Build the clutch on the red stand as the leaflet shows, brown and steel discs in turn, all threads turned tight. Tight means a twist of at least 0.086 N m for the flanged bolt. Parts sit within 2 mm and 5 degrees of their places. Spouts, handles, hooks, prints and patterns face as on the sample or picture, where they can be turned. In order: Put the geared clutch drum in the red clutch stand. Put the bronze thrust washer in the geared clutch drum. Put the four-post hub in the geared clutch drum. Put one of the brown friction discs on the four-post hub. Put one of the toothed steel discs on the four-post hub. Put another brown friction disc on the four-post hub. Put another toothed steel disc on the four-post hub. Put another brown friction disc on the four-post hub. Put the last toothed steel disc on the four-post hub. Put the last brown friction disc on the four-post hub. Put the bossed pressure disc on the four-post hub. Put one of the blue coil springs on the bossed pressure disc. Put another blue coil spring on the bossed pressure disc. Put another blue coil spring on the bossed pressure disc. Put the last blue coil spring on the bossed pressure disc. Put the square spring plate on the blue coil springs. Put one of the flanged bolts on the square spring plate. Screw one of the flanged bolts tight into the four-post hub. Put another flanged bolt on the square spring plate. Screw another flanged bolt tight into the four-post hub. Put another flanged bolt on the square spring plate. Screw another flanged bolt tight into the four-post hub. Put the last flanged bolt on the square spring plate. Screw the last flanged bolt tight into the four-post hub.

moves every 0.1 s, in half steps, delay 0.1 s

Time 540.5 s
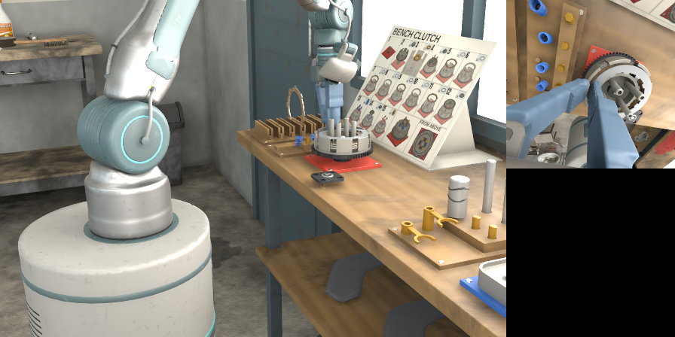C519 R542597610501600491533491406005e479487561

R497498499502498499500
hold
hold
R501482497
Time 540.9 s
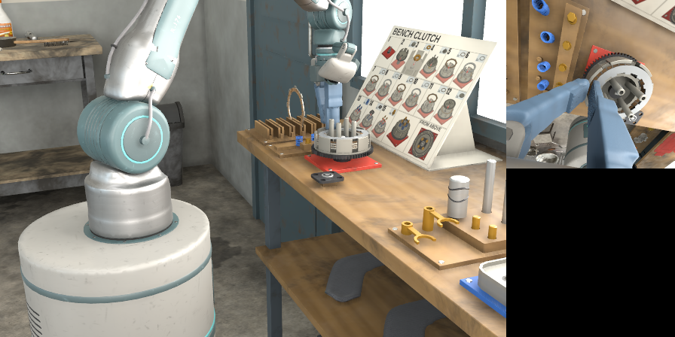C519 R542597610501600491534491406005e479487560

R500468496500502500500
R498460496
R498462496
R499476498
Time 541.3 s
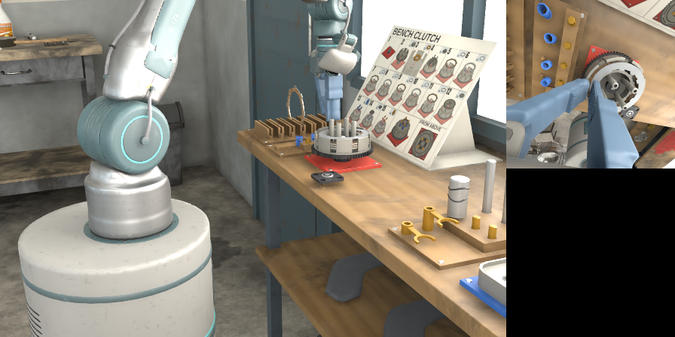C519 R542591610501600491533491406005e477485558

R499490498
hold
hold
R501480493500524500500
R503462488499550498500
